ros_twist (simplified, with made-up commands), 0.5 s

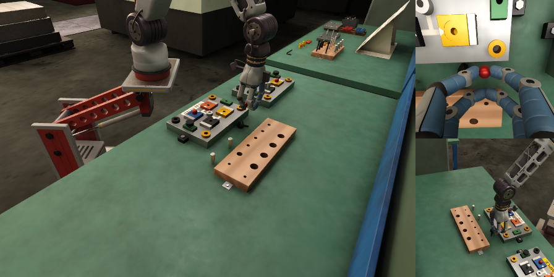R 688 -315 73, 0 0 -100, 59 80 0, 11, tips 19 -13 146, 18 14 146, -18 5 142, -18 -4 142. Base. Camera 553 -1070 503, -1 79 -61, 100 3 2

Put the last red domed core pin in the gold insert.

twist: {linear: {x: -0.139, y: -0.002, z: -0.006}, angular: {x: 0.01, y: 0.00, z: 0.02}}
gripper: {position: 0.000}
thumb: {thumb_x: -0.001, thumb_y: 0.002, thumb_z: -0.002}
index: {index_x: 0.000, index_y: 0.000, index_z: 0.000}
middle: {middle_x: 0.000, middle_y: 0.000, middle_z: 0.000}
ring: {ring_x: 0.000, ring_y: 0.000, ring_z: 0.000}
cmd_vel: {linear: {x: 0.000, y: 0.000}, angular: {z: 0.000}}
